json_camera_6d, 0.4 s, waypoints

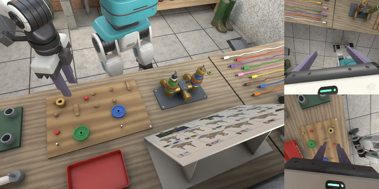R -245 -26 562, -5 56 83, 6 -83 56, 44. L 306 -469 638, -6 56 83, -82 45 -36, 128. Base. Camera 1429, 6 -56 -83
{"right": {"position": [-0.245, -0.026, 0.562], "rotation": [-0.997, -0.079, -0.009, 0.061, -0.827, 0.559], "gripper": 0.044}, "left": {"position": [0.306, -0.469, 0.638], "rotation": [0.568, 0.701, -0.431, -0.821, 0.445, -0.358], "gripper": 0.128}, "base": [0.000, 0.000, 0.000]}

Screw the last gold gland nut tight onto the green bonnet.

{"right": {"position": [-0.304, 0.013, 0.602], "rotation": [-0.998, -0.056, -0.029, 0.030, -0.828, 0.560], "gripper": 0.044}, "left": {"position": [0.306, -0.468, 0.638], "rotation": [0.568, 0.701, -0.431, -0.821, 0.446, -0.357], "gripper": 0.128}, "base": [0.000, 0.000, 0.000]}
